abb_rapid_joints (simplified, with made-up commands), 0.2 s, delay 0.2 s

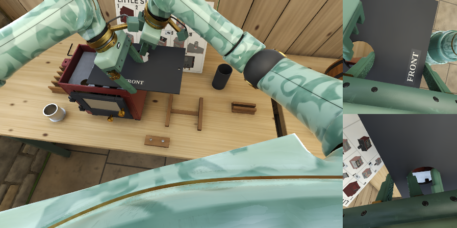R joints 59 14 -47 86 86 -108 15, 557 -37 267, 25 34 -91, -92 38 -11, 28. L joints 74 22 -73 92 119 -98 -17, 447 7 268, -15 -38 -91, -93 38 0, 98. Torso joints 399. Base. Head -14 64. Camera 108 -16 655, 43 -11 -90, -25 -97 0
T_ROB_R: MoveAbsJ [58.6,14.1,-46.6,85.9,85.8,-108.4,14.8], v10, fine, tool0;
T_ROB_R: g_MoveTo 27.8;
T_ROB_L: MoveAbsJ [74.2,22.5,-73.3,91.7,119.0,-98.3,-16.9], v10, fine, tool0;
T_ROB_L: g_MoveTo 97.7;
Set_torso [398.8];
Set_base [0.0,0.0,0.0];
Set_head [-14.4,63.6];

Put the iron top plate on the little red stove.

T_ROB_R: MoveAbsJ [64.6,0.7,-48.6,66.9,77.9,-100.2,8.0], v400, fine, tool0;
T_ROB_R: g_MoveTo 0.0;
T_ROB_L: MoveAbsJ [74.0,30.7,-70.3,87.9,124.9,-102.2,-26.3], v300, fine, tool0;
T_ROB_L: g_MoveTo 87.8;
Set_base [0.0,0.2,0.0];
